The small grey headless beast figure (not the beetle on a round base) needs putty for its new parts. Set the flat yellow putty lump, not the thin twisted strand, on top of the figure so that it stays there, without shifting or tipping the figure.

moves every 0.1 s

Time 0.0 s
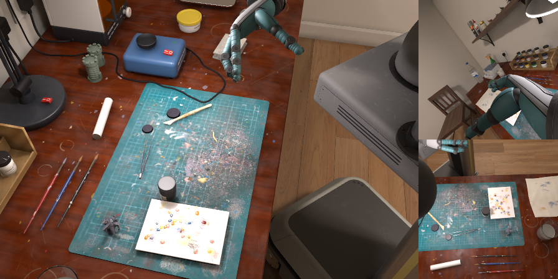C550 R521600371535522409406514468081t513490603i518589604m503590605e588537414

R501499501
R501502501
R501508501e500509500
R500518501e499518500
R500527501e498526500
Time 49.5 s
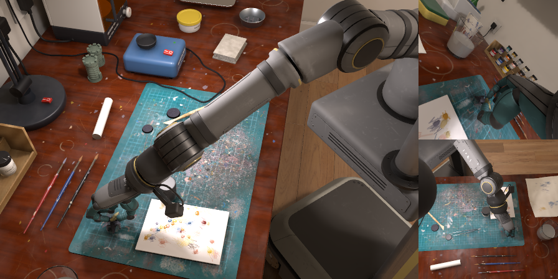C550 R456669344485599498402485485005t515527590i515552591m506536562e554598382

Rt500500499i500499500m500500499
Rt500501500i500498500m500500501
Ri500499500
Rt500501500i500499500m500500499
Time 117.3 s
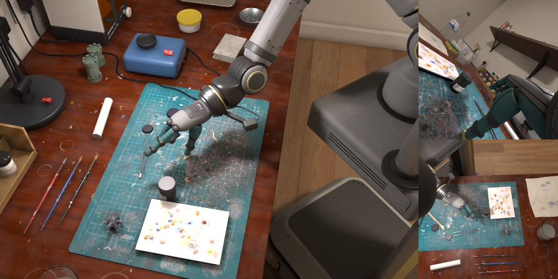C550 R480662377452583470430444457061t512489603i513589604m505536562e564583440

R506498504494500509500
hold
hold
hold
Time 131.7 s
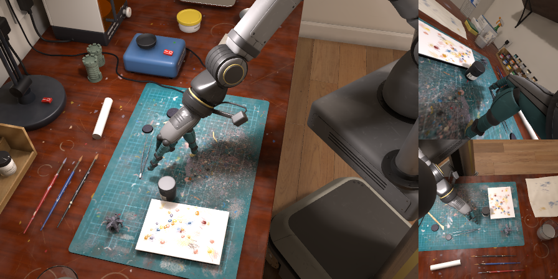C550 R482668378488599492416486448061t513490603i513589604m505536562e563576426

hold
hold
R502498501500500499500i500499500
R503497501t500506501i500494501
R503495502t500509499i500489497
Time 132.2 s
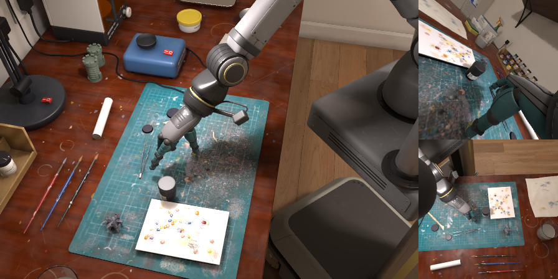C550 R482668378489599493416487448058t513491604i513587604m505536562e563576426

R503495502501500499500t500512494i500485490
R503495502t500513488i500487487
R503496502t500511488i501490490
R504496502t500511492i501490496
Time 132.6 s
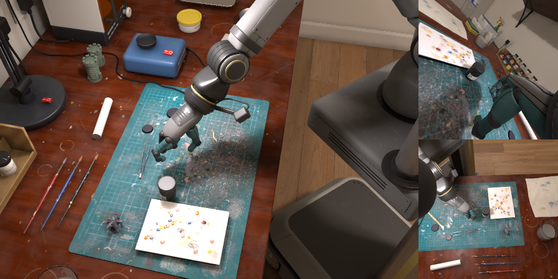C550 R483666378490599493415488448033t513507594i513568592m505536562e564575426

R504497502500500499500t501511496i501490499
R504498502t501510499i500495500
R503499502501500499500t500504499i500495500
R503500502501500499500
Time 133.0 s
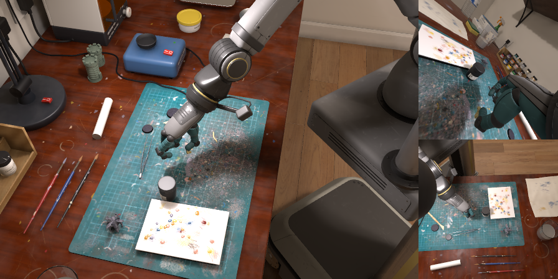C550 R484666379491599494415489448017t514518591i514560592m505536562e565574426

R503500502
R503501502500500499500t500501500
R503502502500500499500t501502500i500499500
R503503502t501503500
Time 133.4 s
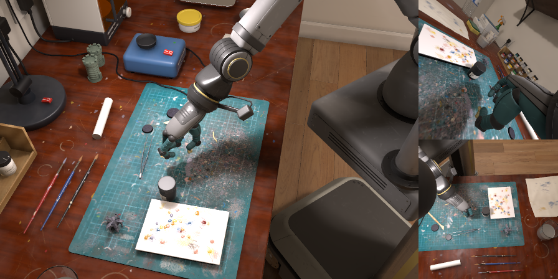C550 R485666379492599494415490448015t514519590i514557592m505536562e565574426

R503504502501500499500t501500500i500498499
R504505502t500501500i501497499m500500499
R504505502i500499500m500500501
R504505502500500499500i500499500m500500499
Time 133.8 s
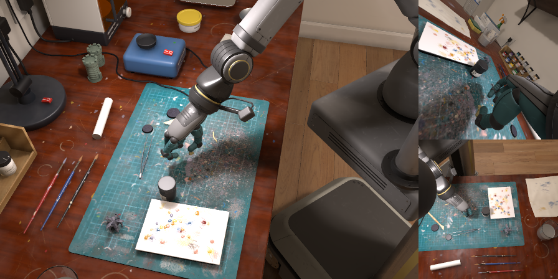C550 R486668380493600495415491448013t514520590i515555591m505536562e565574425

R503505501t500501500i500502500m500500501
R503504502501500499500t500501500
R503503502501500499500i500501500
R504502502
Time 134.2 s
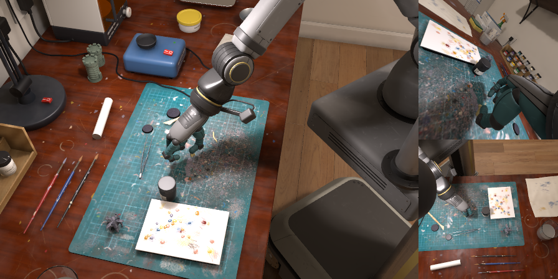C550 R487669380494600496415492448012t514522590i515557591m505536562e565574425

hold
hold
R501499501
R501499501
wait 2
R502499502
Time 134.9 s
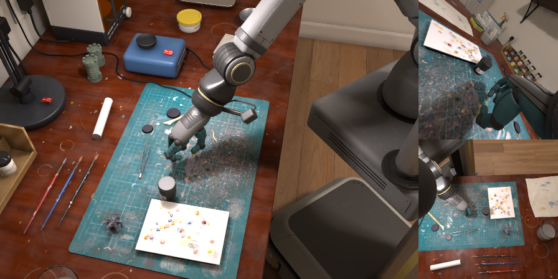C550 R488670380494600496415493448012t514522590i515557591m505536562e565574425

R503499502
R504498503
R505498503
R506498504
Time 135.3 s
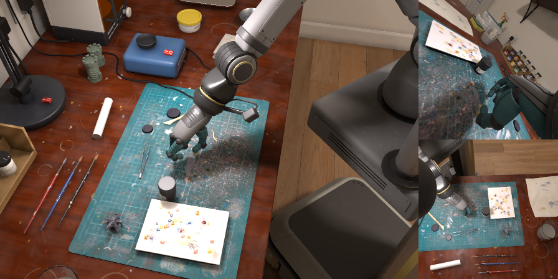C550 R489670381494600496415493448012t514522590i515557591m505536562e566573426

R506499504
R506499505
R506500504500500499500
R507501504
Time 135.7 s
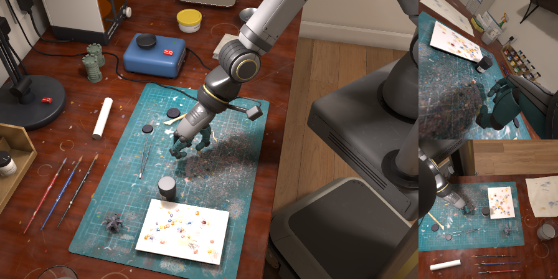C550 R491669382494600496415493448012t514522590i515557591m505536562e567573427

R506502504
R506503504
R505504504
R504504503
